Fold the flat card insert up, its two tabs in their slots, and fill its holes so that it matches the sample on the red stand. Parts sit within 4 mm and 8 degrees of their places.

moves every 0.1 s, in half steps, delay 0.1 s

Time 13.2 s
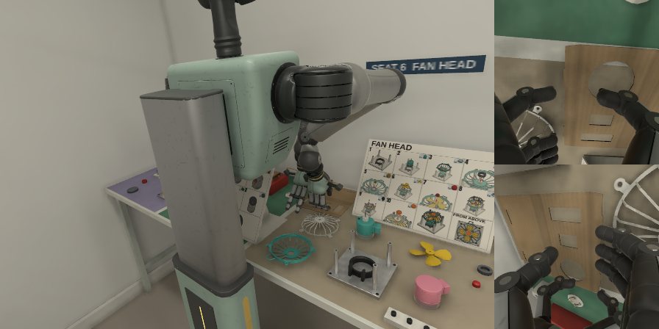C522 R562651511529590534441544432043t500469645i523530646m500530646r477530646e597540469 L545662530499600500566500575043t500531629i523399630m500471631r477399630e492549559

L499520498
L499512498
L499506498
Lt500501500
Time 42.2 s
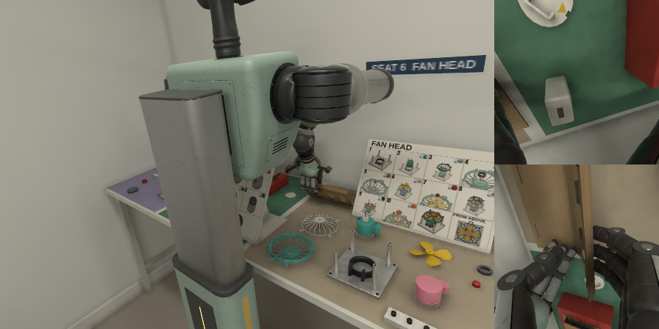C522 R559642535524593526437536431030t500476645i523524646m500524646r477524647e591538475 L547660575488598516448480583126t500602625i523397628m500400631r477398629e497545557

R520484520e503484500 Lm500495491
R509492508 Lm500493489
Rr500498500 Lm500492486
R494504490 Lm500491485
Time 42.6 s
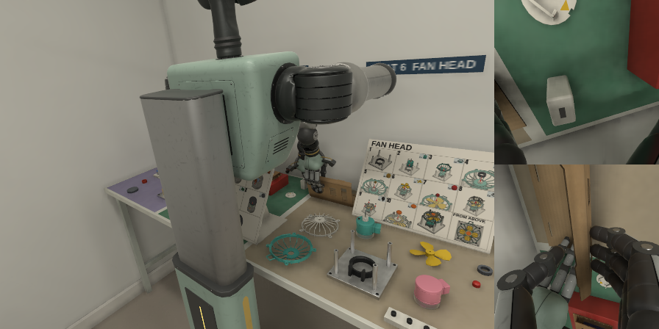C522 R562640537524594525436535431030t500476645i523524646m500524646r477524647e591536475 L547660575488598517447479582126t500602625i523397628m500395627r477397628e497546557

R483512480 Lm500494490
R472524468503500497500 Lm500503502
R464532459506500495500 Lm500506506
R470530465 Lm500505505
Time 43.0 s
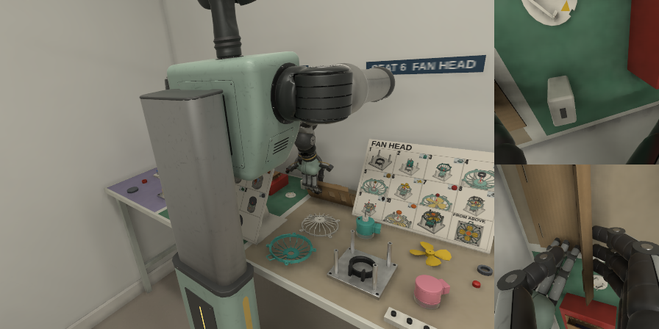C522 R557644532525593527437537432030t500476645i523524646m500523646r477523647e590538475 L547661574488598517447479582126t500602625i523397628m500394626r477397628e497546557

R482520479503500497500r500501500 Lm500502501
R491510489r500501500 Lm500502500
Lm500501500
R500500497 Lm500501498
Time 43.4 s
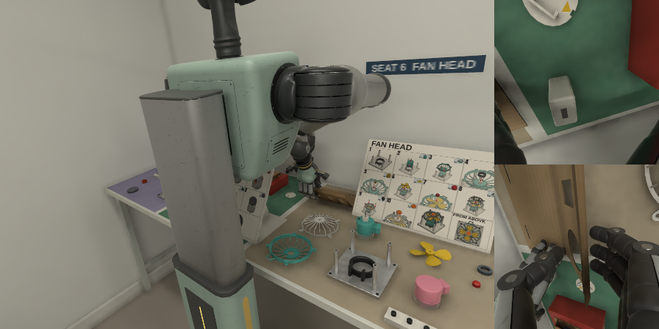C522 R554648529527592529438539432030t500476645i523524646m500523646r477523647e588543476 L547660574488598517447479582126t500602625i523398629m500396628r477398629e497545557

Lm500501498
Rt500498500i500501500m500501500r500502500 L492508497m500501497
Rt500494500i500505500m500505500r500505500 L492496497m500500496
Rt500491500i500508500m500508500r500508500 L493482495m500499494
R499502496t500489500i500511500m500511500r500511500 L496468495507504505500m500496492
R496508493500498500500t500491500 L499462493505508503500m500497495
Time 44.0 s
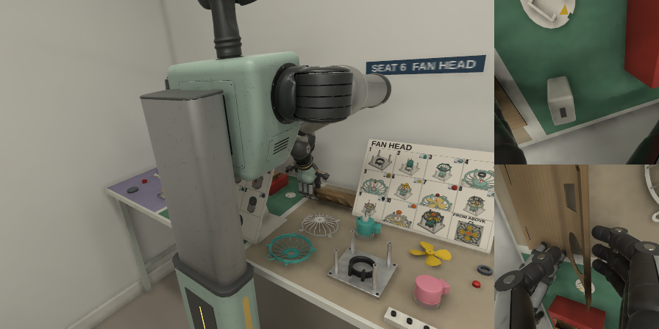C522 R554648529526592529438539432041t500470645i523529646m500529646r477529647e588543476 L546658574486597519448476582126t500602625i523399629m500397629r477398629e497543558

R495514488 L499476490503510503500m500500499
R495516488 L501492489501510502500m500501500
R496514490500498500500 L501506492m500500499e512500492
R496510493 L500514497
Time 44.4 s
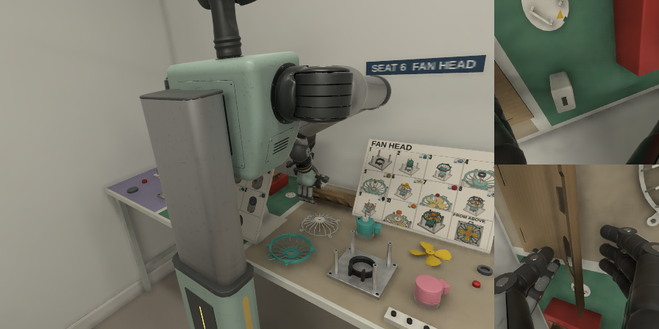C522 R553651527526592529438539431054t500463645i523535646m500535646r477535647e588545476 L547654573487597522454475585126t500602625i523399629m500400631r477398629e497541558

R498504494 L500516497
L497516497m500497496
L497514497
L499516498m500499498
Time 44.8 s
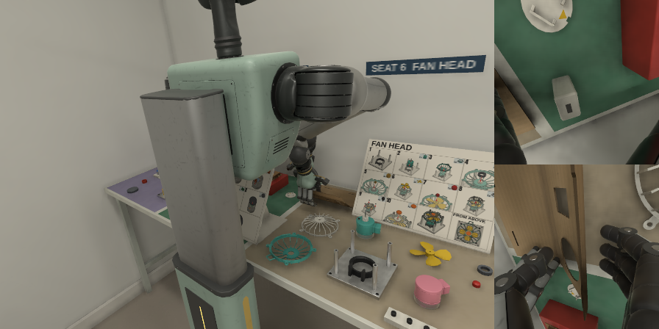C522 R553653526526592529439539431055t500463645i523535646m500535646r477535647e588545476 L547658573487597521454475585126t500602625i523399629m500401632r477398629e498543557

L499520498m500498497
L497522497i500499499m500498496
L497522497m500497495e506526489
Li500499499m500496494
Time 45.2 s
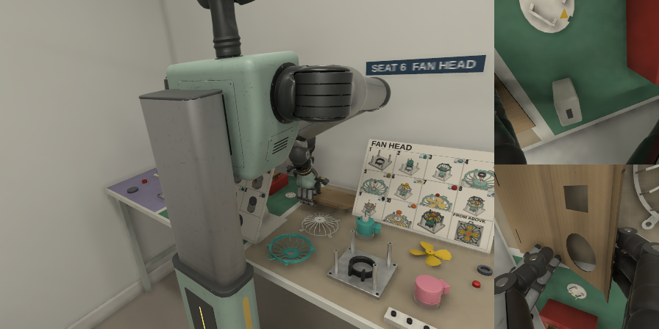C522 R552652526526592529439539431055t500463645i523536646m500535646r477535647e588545476 L547660573488598519454478586126t500602625i523398629m500400632r477398629e497545557

Lm500496493
R502500499 Lm500496492
Lm500494490
Lm500492487
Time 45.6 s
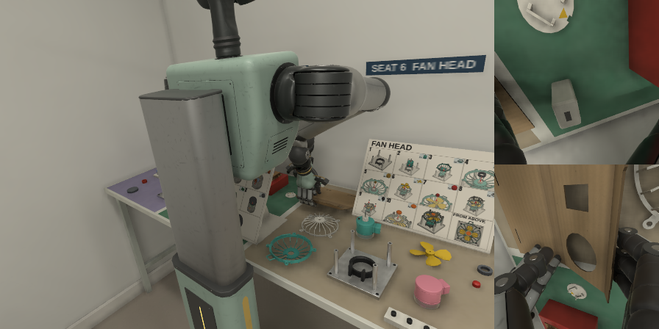C522 R552653526526592529439539431055t500463645i523536646m500535646r477535647e588546476 L547660573489598517454480586126t500602625i523397628m500399630r477398629e496545558

Lm500490484
R502498499 Lm500490484
Lm500498495
Lm500505504
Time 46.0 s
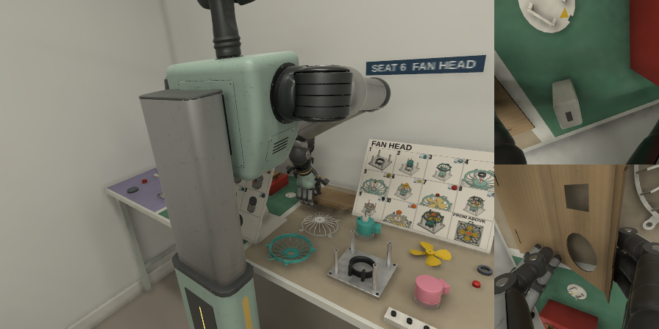C522 R552653526526592529439539431055t500463645i523536646m500536646r477536647e588546476 L547661573489598517454479586126t500602625i523397628m500390622r477398628e496545558

Lm500507506
Lm500504503
R500500497t500504500i500497500m500497500r500496500 L498514494i500501500m500501500
R499500496t500507500i500493500m500493500r500493500 L499518496m500500499
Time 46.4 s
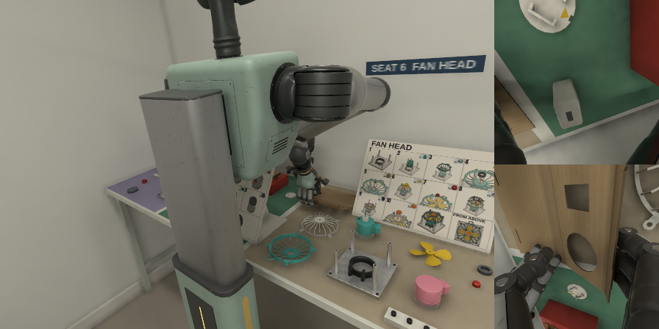C522 R552653526526592529439539431055t500463645i523536646m500536646r477536647e588546476 L547660573489598517454480586126t500602625i523398628m500397629r477398629e496545558

R498496494t500510500i500490500m500490500r500490500 L497522497m500500498
R496488495t500504500i500497500m500497500r500497500 L497526497i500499500m500500497r500498499
R501476502t500506498i500499499m500499499r500498499 L496526495m500499496
R509464511498500501500t500515495i500495498m500495498r500494498 Lm500500496r500499499
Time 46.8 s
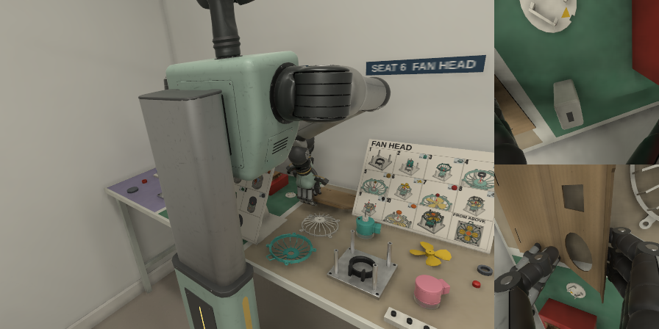C522 R552651526526592529439539431041t500470645i523529647m500529647r477529647e588544476 L547661573490598516454481587126t500602625i523396627m500396628r477397628e496546558

R519458518498500504500t500526490i500488497m500488497r500487496 Lm500500496
R524460524498500504500t500525489i500487497m500487497r500487496 Li500504504m500499495r500502502
R527466527497500503500t500522490i500484496m500484496r500483495 Li500505504m500498493r500502502
R528474529t500511497i500488498m500488498r500488498e503476500 Li500506504m500496491r500503502
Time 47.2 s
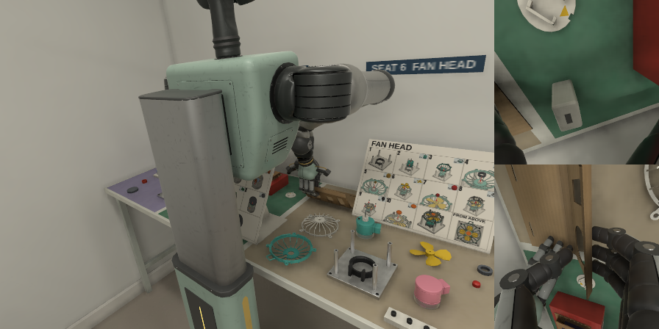C522 R555644530524593528438537431013t500490638i523521644m500521644r477520644e591540475 L547661573490598515454482587126t500602625i523394626m500395626r477395626e496546558

R525480526497500503500t500480510i500506504m500507504r500507504 L496520493m500496491r500505504
R518484521t500474511i500509504m500510504r500510504 Li500509506m500495489
R515490514t500472509i500510503m500510503r500510503 Lm500502500r500504503
Rt500488503i500506501m500503500 Li500508505m500505504
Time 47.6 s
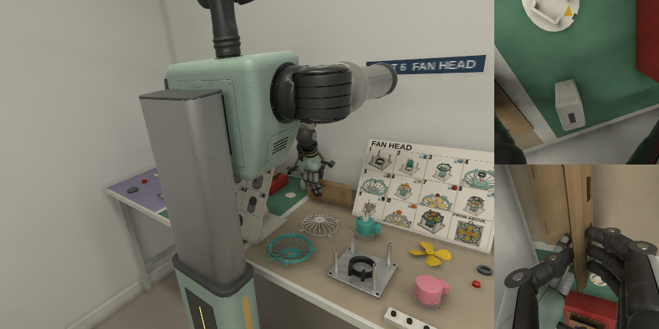C522 R560639535523594526438534430025t500480644i523523647m500523647r477523647e592536474 L548661572490598515454482587126t500602625i523396627m500391623r477397628e496546558

Rt500498500m500499500r500499500 Lm500506505
Rt500503499i500500499m500497499
Rt500503499i500497499r500497499 Lm500501500
Rm500497499r500497499 Lm500500499
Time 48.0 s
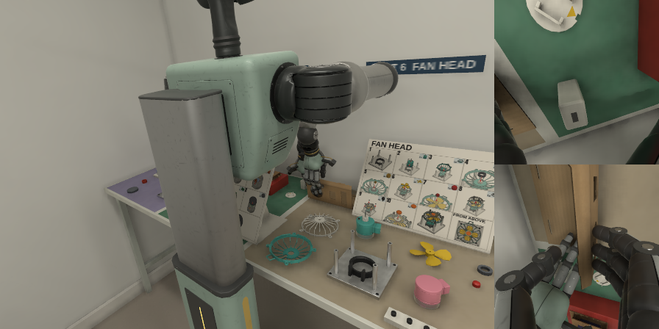C522 R561639536523594526438534430034t500473645i523526647m500525647r477525648e592536474 L548661572491598515454483587126t500602625i523398629m500397629r477399629e496546558

Lm500500498r500501501
R500500503m500497499 Lm500500497
Ri500499500r500498499 Li500505503m500500496
Lm500500495r500501500
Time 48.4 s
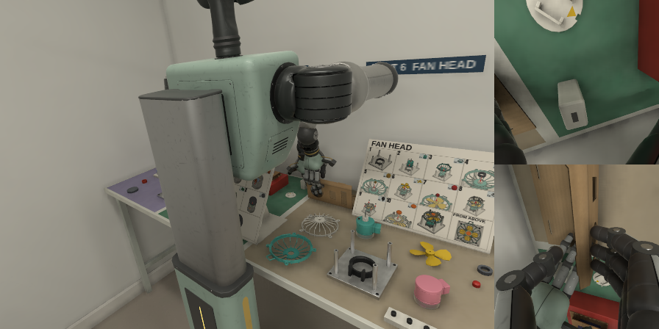C522 R561639536523594526438535430031t500475645i523524647m500523646r477523647e592536474 L548661572491598515454483587126t500602625i523398629m500397628r477398629e496546558

Rm500498500r500498499 Lm500498493
Lm500496491
R499500498 Lm500495489r500499500
R496502493r500499500 Lm500494488
R492506485502500499500m500499500 L491520502m500498495
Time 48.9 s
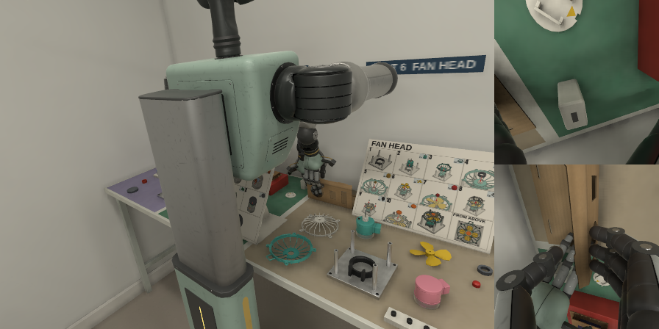C522 R561639536523594526438535430030t500475645i523523647m500522646r477522646e592536474 L548661572491598515454483587126t500602625i523397628m500394626r477397628e496546558

R488510474503500497500r500500501 L492508499m500503502r500501501
R481514466503500497500 L493496501m500505504r500502501
R484512469r500501500 L494480505515492508500m500503502
R486506478502500499500m500501500 L496466511515484508500m500500499
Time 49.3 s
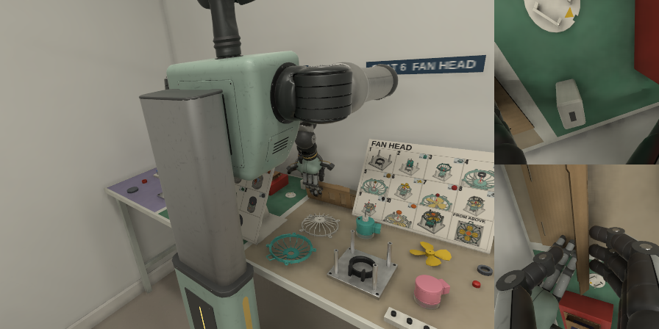C522 R558642530524593528438537430030t500475645i523523647m500522646r477522647e592538474 L547660572489598517453480586126t500602625i523400630m500398630r477398629e496545558

R492502488 L502468514512474505500i500499499m500498497
L503478516508468503500i500495497m500497496r500499499
L503488516505468503500i500494496m500497496
L505490514505472503500
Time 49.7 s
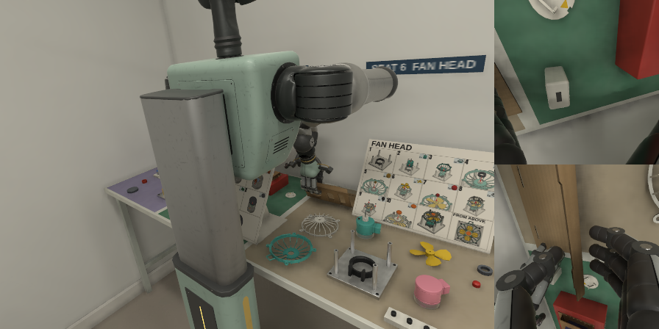C522 R556643529525593528438537431030t500475645i523523647m500523647r477523646e592538474 L547655576482596520437473573126t500602625i523400630m500401632r477399630e501545555

L502492511504480502500
L500494506503488500500
L497496503
L499498498500498500500
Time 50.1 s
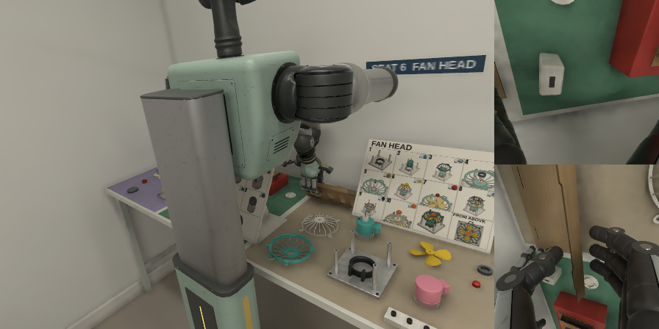C522 R557643529525593528438537431030t500475645i523523647m500523647r477523646e592538474 L548653579478596519428471563126t500602625i523398629m500401633r477399630e503545553

hold
hold
hold
hold
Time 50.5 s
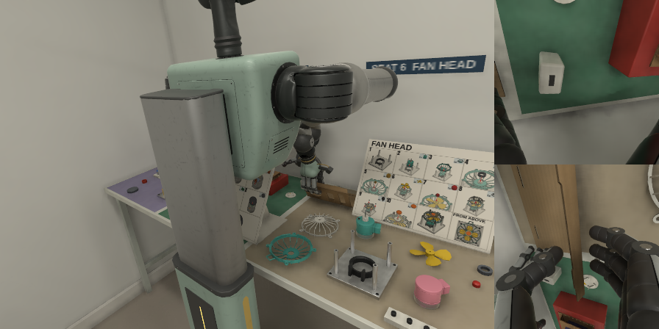C522 R556643529525593528438537430030t500475645i523523647m500523647r477523646e592538474 L548653579478596519428471563126t500602625i523398629m500401633r477399630e503546553

R499498496
R498498494
hold
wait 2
R509498492 L494506502
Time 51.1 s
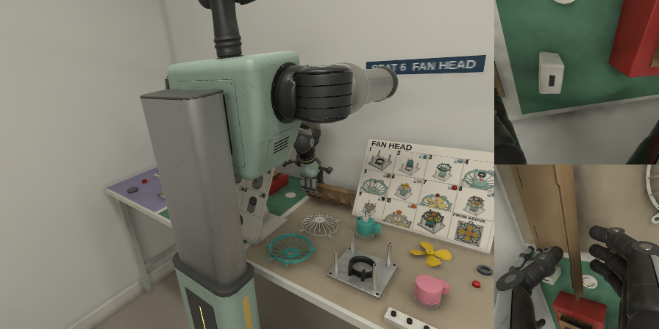C522 R556642528525593528438537431030t500475645i523523647m500523647r477523646e592538474 L548653579478596519428471563126t500602625i523398629m500401633r477399630e503546553

R519496486500498500500 L491512505
R525496483 L494520502
R524496485 L497524500
R519494494 L499522498
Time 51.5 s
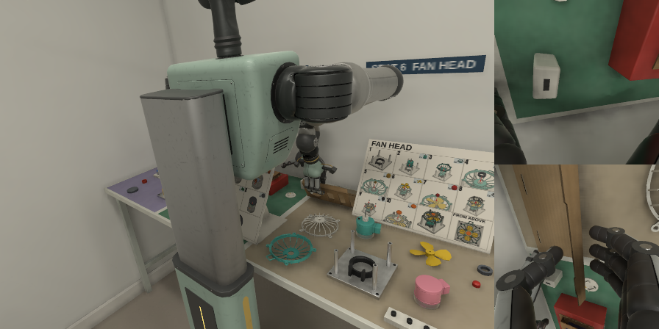C522 R561642526525593528439537430031t500475645i523523647m500523647r477523646e596537470 L547657580478596519428471563126t500602625i523398629m500401633r477399630e503549551

R515488508 L497518497m500499498
R520482525 L497516497501498502500m500498497r500498499
R531480539 Lm500498496r500498498
R542484548498500501500e503482500 Lm500498495
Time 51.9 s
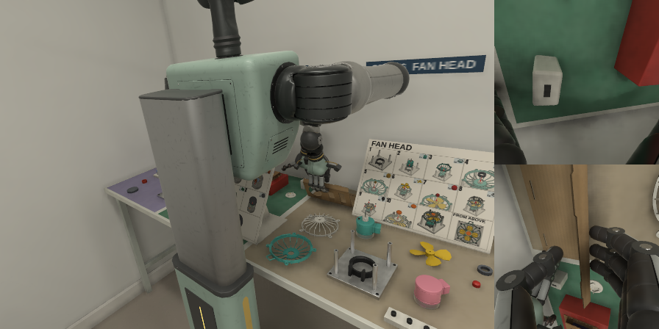C522 R565639529524593528439537430031t500475645i523523647m500523647r477523646e598535469 L547659580480597517427474563126t500602625i523398629m500400631r477398629e502549552

R546490550 Lm500497494r500499499
R541498547 Lm500497493
R537504542 Lm500496492
R525504529 Lm500494490r500499499
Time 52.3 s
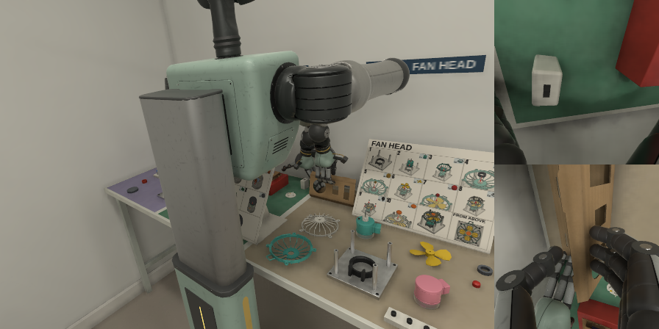C522 R574638540524593527439536430031t500475645i523523647m500523647r477523646e597534470 L548659580481597517427475564126t500602625i523398629m500399630r477397628e502549552

R516502518 Lm500492487
R509500508500500500500 Li500499500m500490485
Lm500490484
Lm500495489
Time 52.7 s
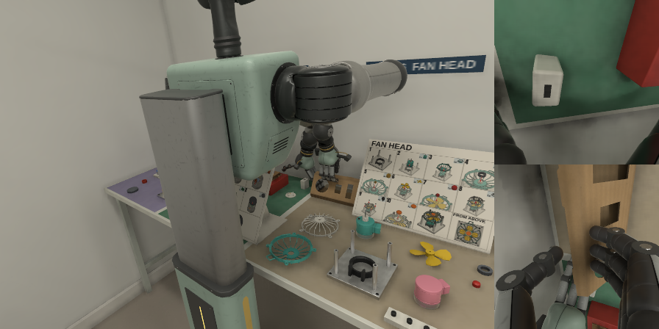C522 R578639543524593527439536429031t500475645i523523647m500523647r477523646e596534471 L548659580481597517427474563126t500602625i523396628m500392624r477397628e502550552

Li500502501m500504503
R500500500 Li500500499m500507507
R508502506500498500500 Li500502500m500506506
R520506514502494499500 Lm500503502
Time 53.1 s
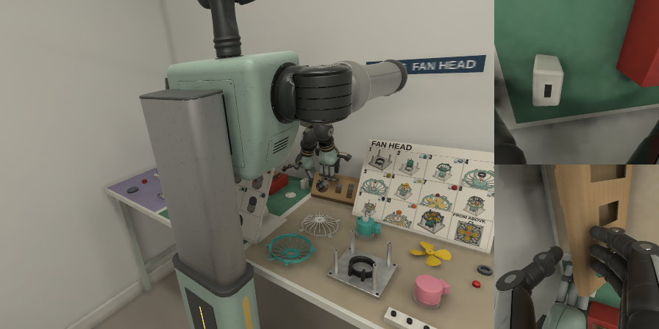C522 R578639544524593527439536429031t500475645i523523647m500523647r477523646e596534471 L548659580481597517427474563126t500602625i523397628m500395627r477397628e502550552

R527510522503494497500 Li500501500m500502500
R530514525503496497500 Lm500501499r500499499
R521516524504496499500 Lm500500498
R514512519 Li500499499m500500497
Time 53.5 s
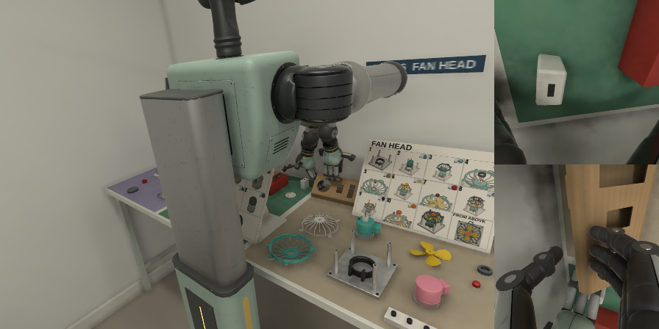C522 R584642548524593530442538428031t500475645i523523647m500523647r477523646e596536471 L548659580481597517427475563126t500602625i523399630m500397629r477399629e502549552

R508506509502500499500 Li500498498m500500496r500498498
Lm500499495
Ri500499500 Li500498498m500498493r500497498
Lm500496491
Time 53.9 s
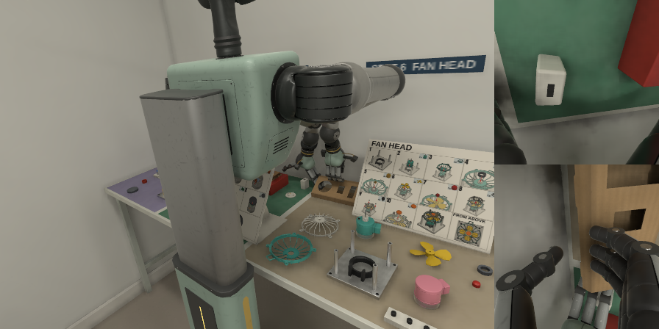C522 R585643550524592531443539428031t500475645i523523647m500523647r477523646e595537471 L548659580481597517427475563126t500602625i523399629m500397628r477399629e502549552

Li500498498m500495489
R501498502 Lm500494489
R502496506 Lm500493487
R505496509 Lm500499497
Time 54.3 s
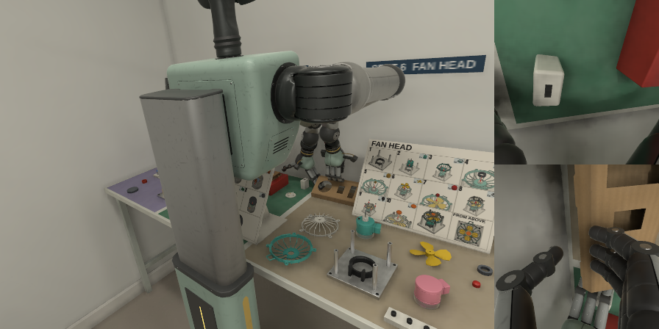C522 R585643551524592531443539428031t500475645i523523647m500523647r477523646e595537471 L548659580481597517427474563126t500602625i523397628m500392624r477396628e502550552

R504496507 Lm500505504
L495500494505498506500m500506506r500500499
R500498500 L495492494505496506500m500504503
L486486502505496506500i500499499m500501500r500500499
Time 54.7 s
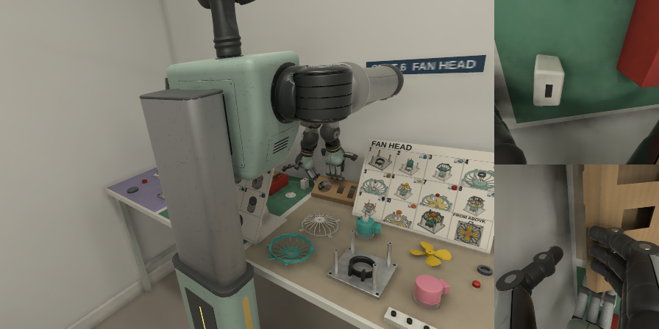C522 R586642552524592531443539428031t500475645i523522647m500523646r477523646e595537472 L548659580480596517426474562126t500602625i523398629m500397628r477397628e502549552

L475484511504496505500m500500498r500499499
L474486512i500499499m500498496
L479490510m500497496
R500504497503500497500 L490486504r500499499
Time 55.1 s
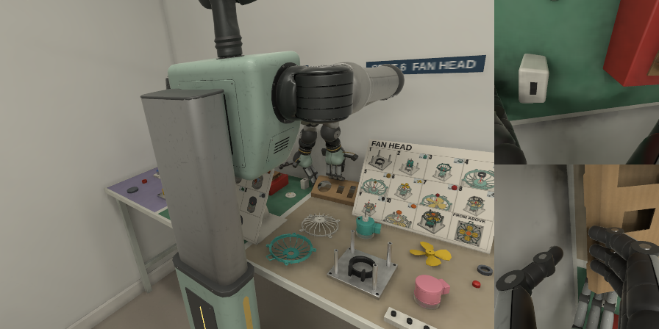C522 R586642552524592531443539428031t500475645i523522647m500523646r477523646e595537472 L544656582478596518425471560126t500602625i523398629m500401632r477399629e499547555

R502510499506500495500 L497476500m500497496
R503520497509500492500i500501500 L500456497m500497496
R502524499512500492500 L498444494e501458510
R502520499510500494500 L493448480e498452510
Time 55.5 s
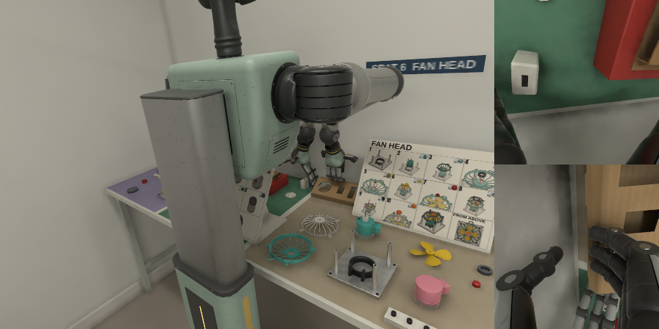C522 R587646553528589535444545430030t500475645i523522647m500523646r477523646e595540471 L543650583478596518425471560126t500602625i523399629m500401632r477399630e497541558

R502512499508500493500 L491460463e497466508
R499506498 L492478464e501478502
L495490473e509488498
hold
